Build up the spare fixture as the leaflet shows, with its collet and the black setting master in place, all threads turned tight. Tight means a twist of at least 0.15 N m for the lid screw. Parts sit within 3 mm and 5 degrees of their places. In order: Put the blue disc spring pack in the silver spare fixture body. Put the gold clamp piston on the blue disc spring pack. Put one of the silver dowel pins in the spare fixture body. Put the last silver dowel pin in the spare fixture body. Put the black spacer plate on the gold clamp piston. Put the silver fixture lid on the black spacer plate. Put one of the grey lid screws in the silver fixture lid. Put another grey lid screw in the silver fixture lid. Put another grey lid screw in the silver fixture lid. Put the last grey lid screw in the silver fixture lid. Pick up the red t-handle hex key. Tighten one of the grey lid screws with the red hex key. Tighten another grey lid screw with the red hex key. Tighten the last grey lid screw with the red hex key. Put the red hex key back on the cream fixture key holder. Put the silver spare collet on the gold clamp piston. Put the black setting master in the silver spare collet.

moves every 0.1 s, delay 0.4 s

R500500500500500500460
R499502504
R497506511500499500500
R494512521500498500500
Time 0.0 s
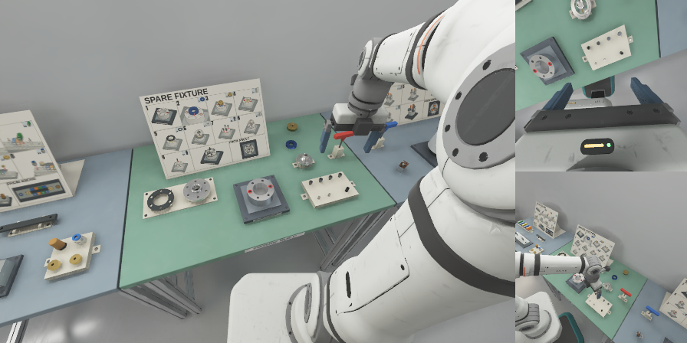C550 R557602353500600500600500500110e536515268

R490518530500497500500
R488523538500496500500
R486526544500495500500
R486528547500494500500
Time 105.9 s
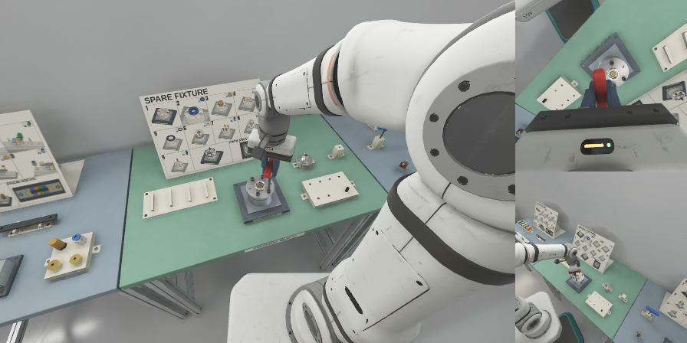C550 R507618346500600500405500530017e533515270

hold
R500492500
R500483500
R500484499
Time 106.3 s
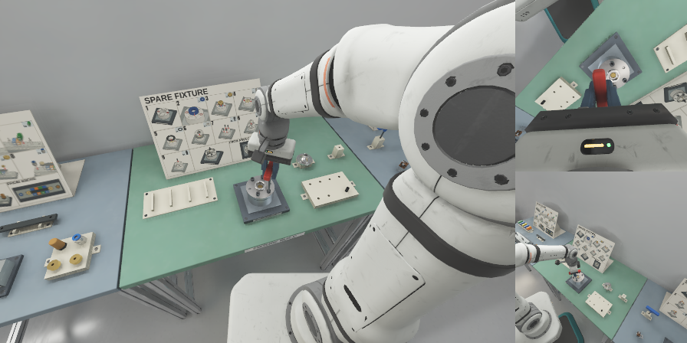C550 R507620346500600500405500530017e532515271

R500493500
hold
hold
hold
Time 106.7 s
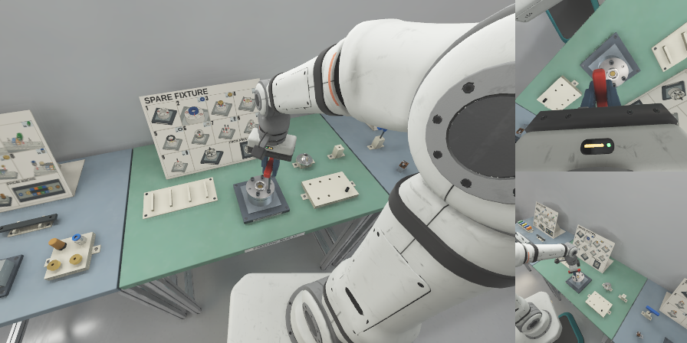C550 R507616346500600500405500530017e533515270

R500505500
R500511500
R500511500
R500507500501500500500
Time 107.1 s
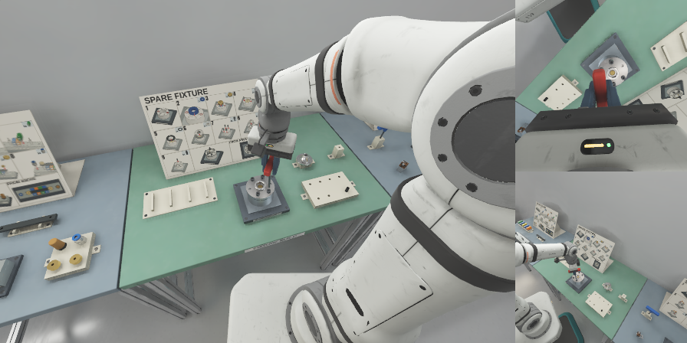C550 R507616346500600500405500530017e533515269

R500505500
R500505500
R500503500
hold
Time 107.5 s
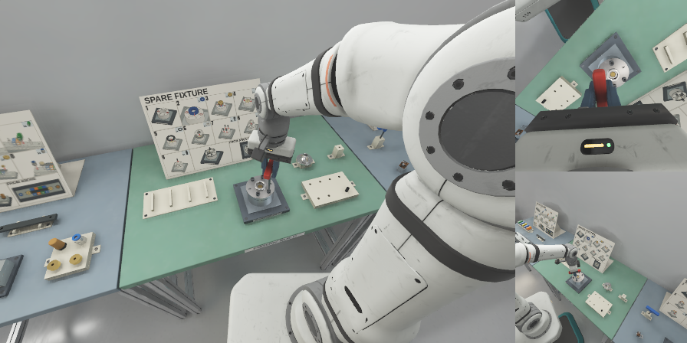C550 R507619346500600500405500530017e533515270

hold
R500492500
R500483500500502500500
R500485500500513500500
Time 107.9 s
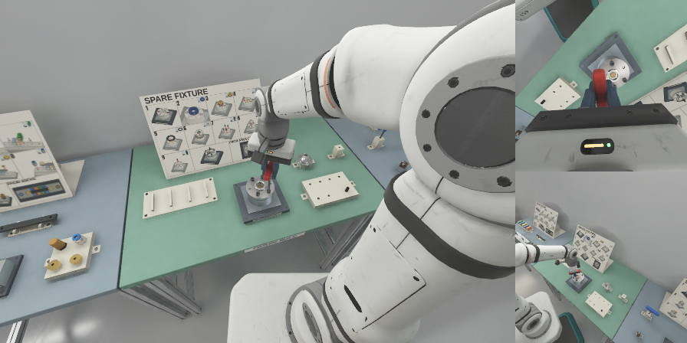C550 R507620346500600500405500530017e533515271

R500493500500524500500
R500499500499519500500
R500500500
hold
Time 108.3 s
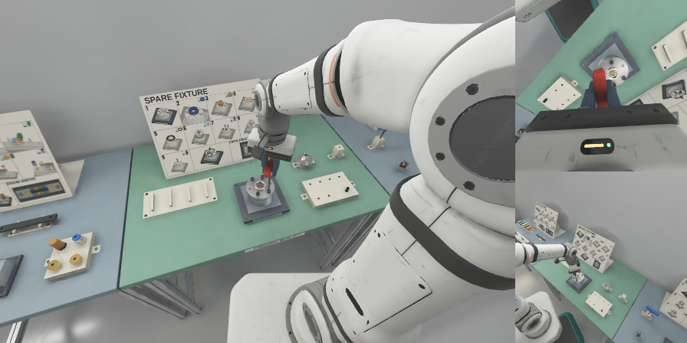C550 R507616346500600501406500533017e533515269

hold
R500505500
R500510499
R500510500
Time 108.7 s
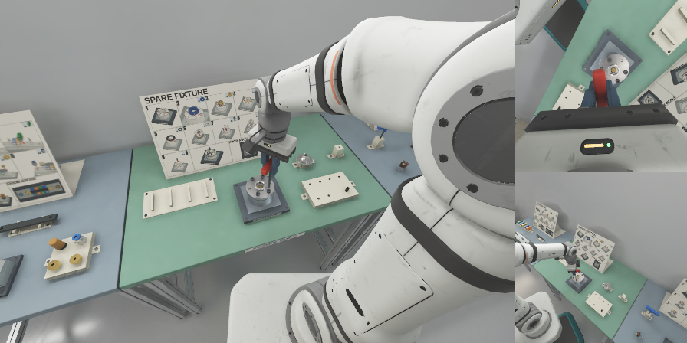C550 R507616346500600500415500552017e533515269

R500507500
R500506500
R500505500
R500503500
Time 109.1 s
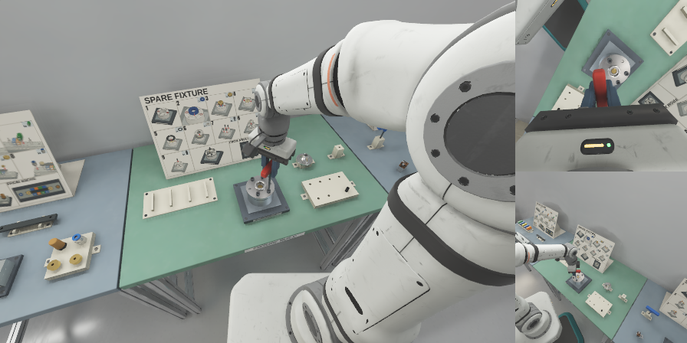C550 R507618346500600500415500552017e533515270

hold
hold
R500492500
R500483500
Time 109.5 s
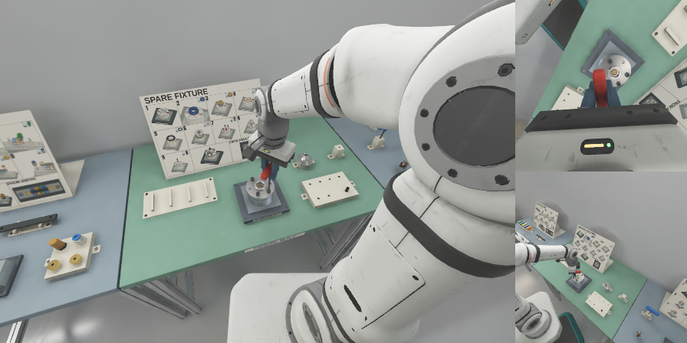C550 R507620346500600500415500552017e532515271

R501485499
hold
R500499501
hold
hold
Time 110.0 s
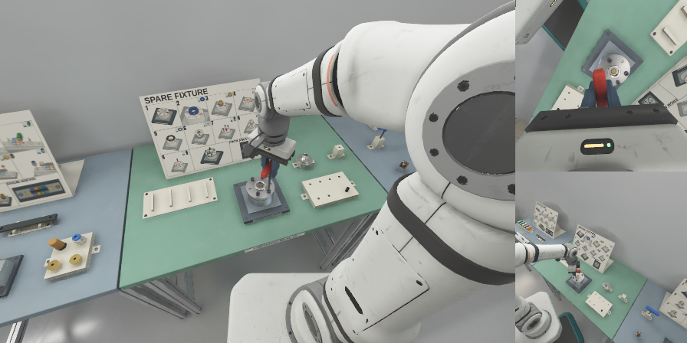C550 R507617346500600500415500552017e533515269

hold
R500505500
R500510500
R500510500
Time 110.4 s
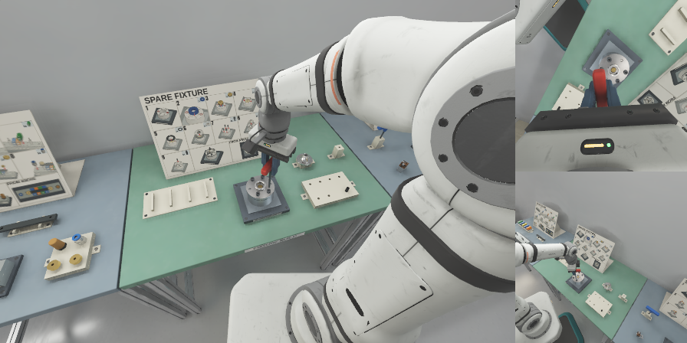C550 R507616346500600500415500552017e533515269

R500507501
R500506500
R500506500
hold
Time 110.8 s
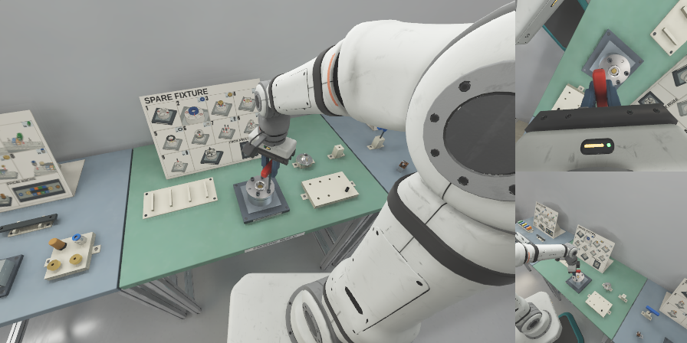C550 R507618346500600500415500552017e533515270

hold
R500492500
R500483500
R500484499
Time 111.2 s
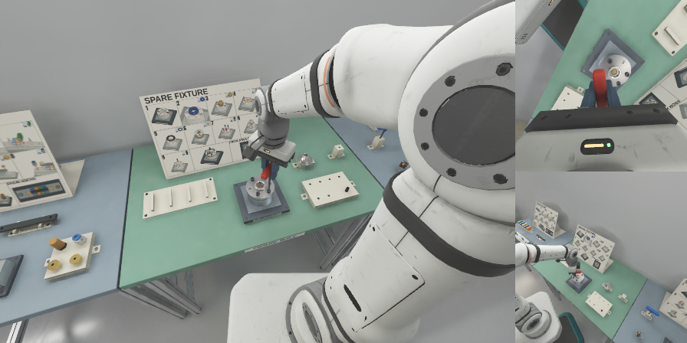C550 R507620347500600500415500552017e532515271

hold
hold
hold
hold
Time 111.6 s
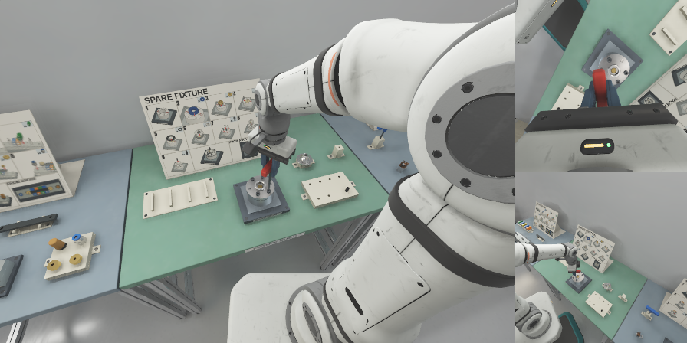C550 R507616347500600500415500552017e533515270

R500505500
R500511500
R500511500
R500507500
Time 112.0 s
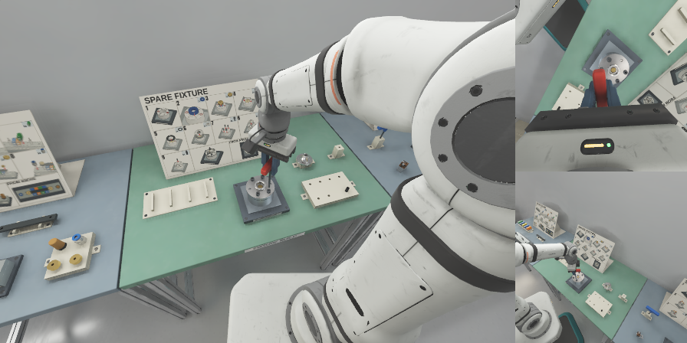C550 R507616346500600500415500552017e533515269

R500505500
R500505500
hold
R500502500
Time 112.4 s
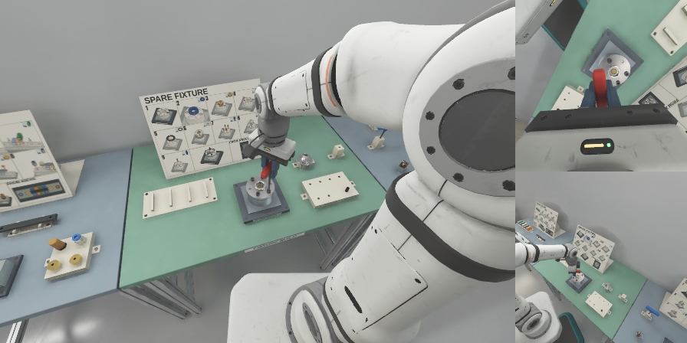C550 R507619346500600500415500552017e533515270

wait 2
R500491500
R500483500500498500500
R501485499500487500500
R501494499500474500500
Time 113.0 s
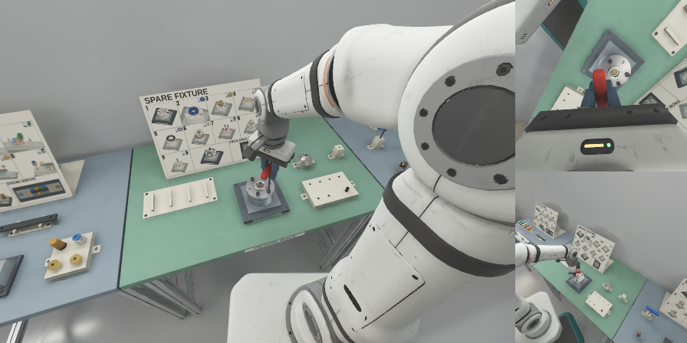C550 R507620347500600500415500552017e532515271

R500499500500468500500
R500500500500469500500
R501500500500481500500
hold
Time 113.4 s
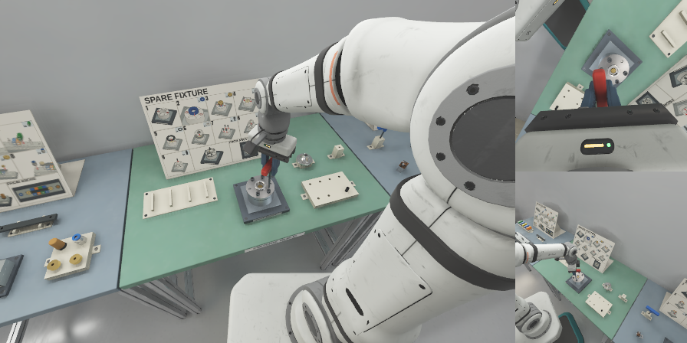C550 R507616346500600500411500545017e533515269

hold
R500499500500500500500
hold
R500500500
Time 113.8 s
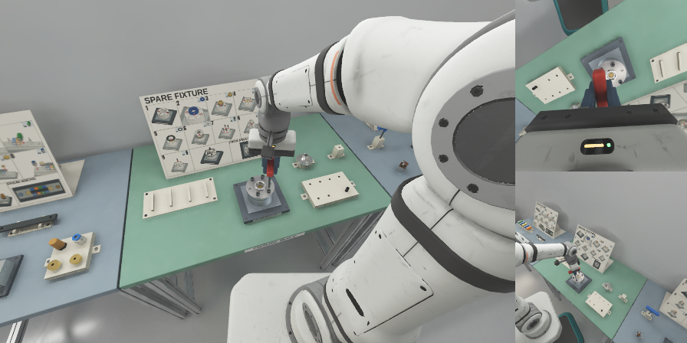C550 R507616346500600500400500507017e533515269

R500505500
R500510500
R500510500
R500507500
R500506500
R500505500
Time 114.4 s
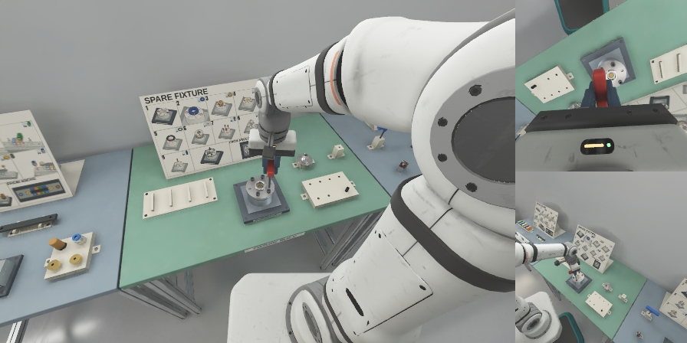C550 R507616346500600500400500506017e533515269

R500503500
hold
hold
R500491500
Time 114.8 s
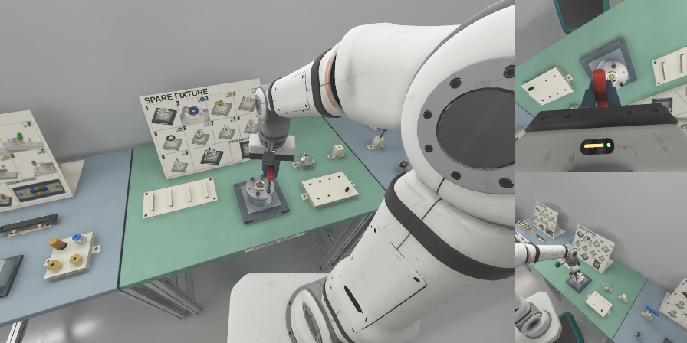C550 R507620346500600500400500506017e533515271

R500483500500503500500
R499485499500520500500
R499494500500539500500
R499499501500548500500
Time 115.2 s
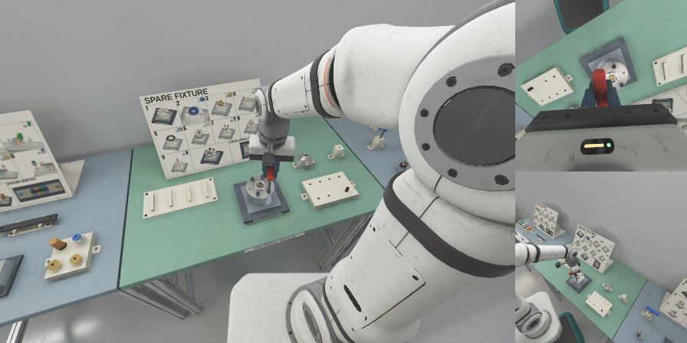C550 R507620346500600500400500506017e533515271

R499500501500546500500
R499499500500529500500
R500500500
hold
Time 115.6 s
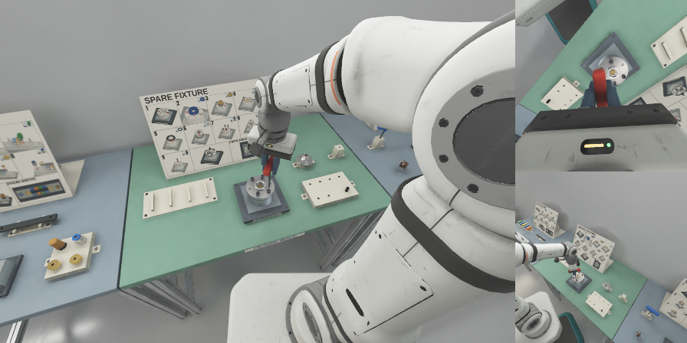C550 R507616346500600500410500543017e533515269

hold
R500505500
R500510500
R500510500
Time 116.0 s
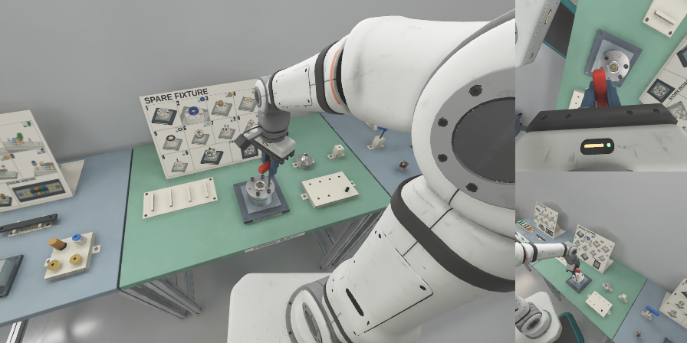C550 R507616347500600500430500571017e533515269

R500507500
R500506500
R500505500
R500503500
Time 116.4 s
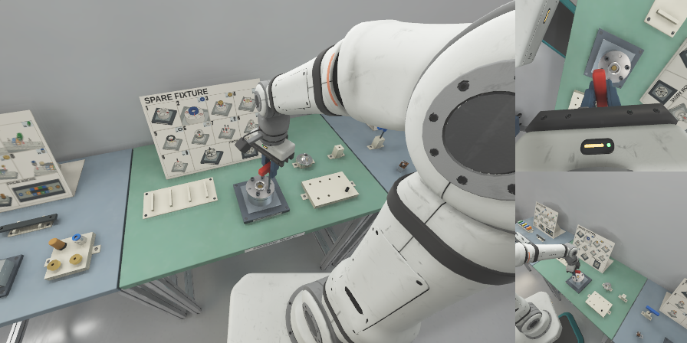C550 R507618346500600500430500571017e533515270

hold
hold
R500491500
R501483500500498500500
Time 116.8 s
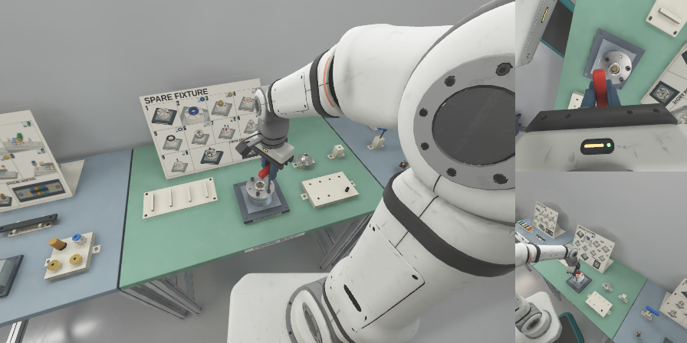C550 R507620347500600500430500571017e532515271

R501485499500487500500
R500494499500475500500
R500499500500468500500
R501500500500469500500
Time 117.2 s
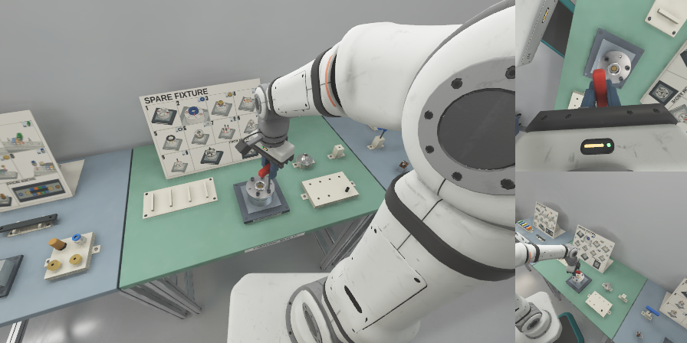C550 R507618347500600500429500571017e533515270

R501500500500481500500
R500500500
R500499500500499500500
R500499500
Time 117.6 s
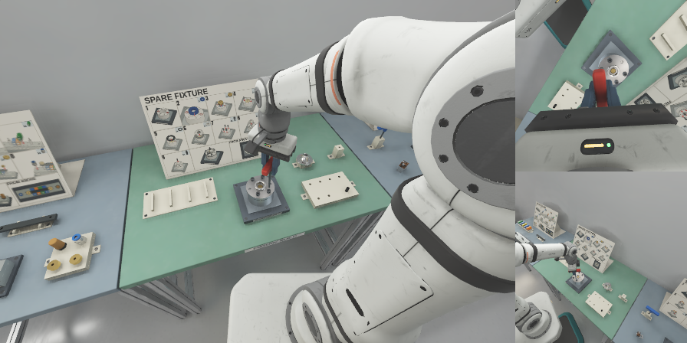C550 R507616346500600500409500540017e533515269

hold
R500501500
R500506500
R500510500
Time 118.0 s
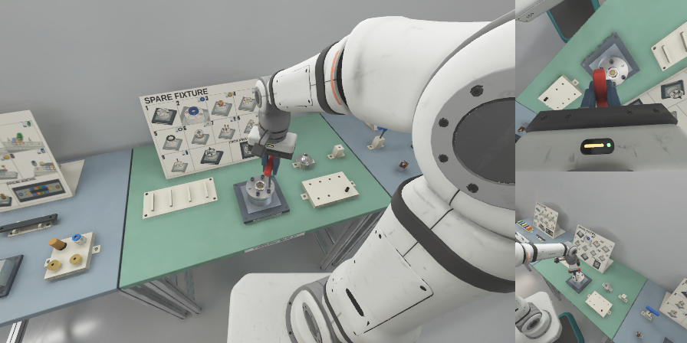C550 R507615346500600500405500530017e533515269

R500510501
R500507501
R500506500
R500505499
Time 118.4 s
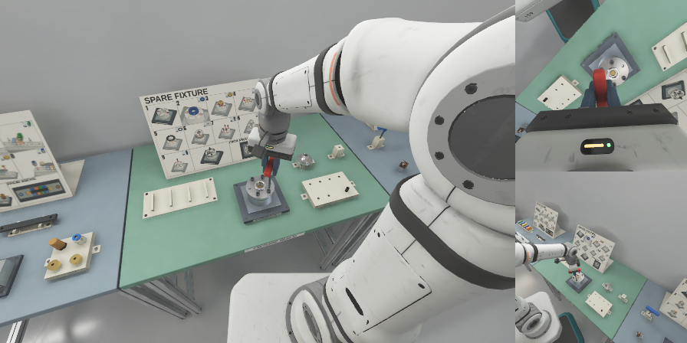C550 R507617346500600500405500530017e533515269

hold
R500501499
hold
hold
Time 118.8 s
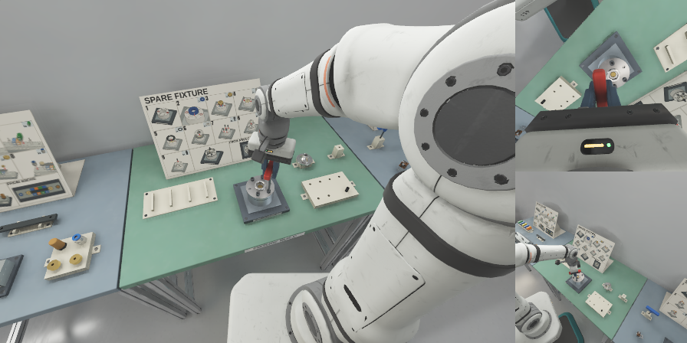C550 R507621347500600500405500530017e532515271

R500500500500523500500
R499501500500547500500
R499501501499556500500
R499501501499556500500
R500501501500557500500
